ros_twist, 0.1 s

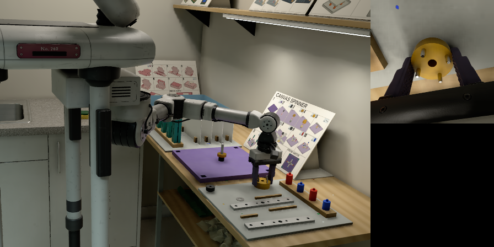R 765 -8 29, 0 0 -100, -100 9 0, 55. Base. Camera -192 -1187 644, 45 85 -27, 89 -45 6

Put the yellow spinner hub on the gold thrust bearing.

twist: {linear: {x: 0.000, y: 0.030, z: 0.120}, angular: {x: 0.00, y: 0.00, z: -0.09}}
gripper: {position: 0.045}
cmd_vel: {linear: {x: 0.000, y: 0.000}, angular: {z: 0.00}}
